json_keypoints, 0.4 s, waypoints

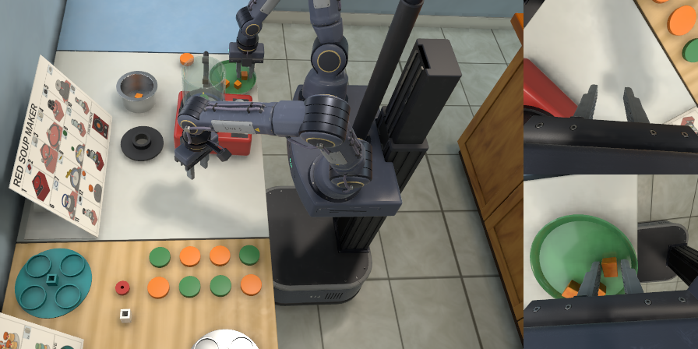R 306 -291 884, 0 0 -100, -100 1 0, 30. L 461 179 1013, 0 0 -100, 71 71 0, 38. Base. Camera 442 945 2168, -11 -54 -83, -99 6 9
{"right": {"points": [305.8, -291.7, 1004.2, 330.5, -291.6, 884.1, 280.6, -290.9, 884.3]}, "left": {"points": [460.9, 179.4, 1133.1, 481.7, 199.9, 1013.1, 440.3, 158.7, 1013.1]}, "base": [0.0, 0.0, 0.000]}

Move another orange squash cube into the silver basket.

{"right": {"points": [306.3, -291.9, 1004.6, 316.0, -291.6, 884.6, 296.0, -291.3, 884.7]}, "left": {"points": [461.1, 179.7, 1133.1, 481.7, 200.0, 1013.0, 440.2, 158.9, 1013.2]}}
